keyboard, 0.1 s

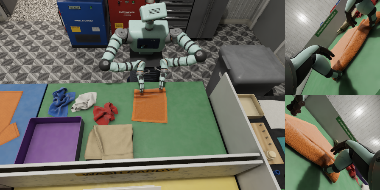R 45 1114 843, -2 88 -47, 6 -47 -88, 51, tips 12 8 104, 18 71 106, 3 71 106. L 206 1113 877, -2 90 -44, 15 44 89, 51, tips 13 -8 104, 18 -71 105, 3 -71 105. Base. Camera 1953, 4 81 58, 100 -5 0

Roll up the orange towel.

R> f2 k2 x1 L> f3 w1 k3 z2 thumb 0 2 0
